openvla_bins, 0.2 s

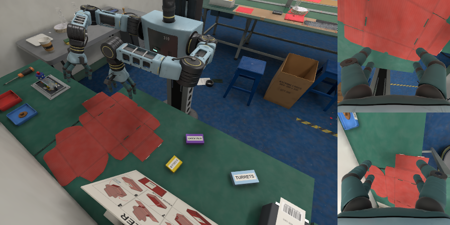R -487 -191 836, -27 81 52, 60 -27 75, 92, tips 19 -54 131, 19 55 131, -19 55 131, -19 -55 131. L -226 -106 762, -6 64 77, -93 -32 19, 92, tips 19 54 131, 19 -55 131, -19 -55 131, -19 54 131. Base. Camera 1489, -1 -63 -78

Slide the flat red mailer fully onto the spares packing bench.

123 143 124 128 128 128 167 128 135 128 128 121 128 128 121 128 128 135 128 129 156 114 127 99 110 166 128 121 128 128 135 128 128 135 128 128 122 128 128 128 128
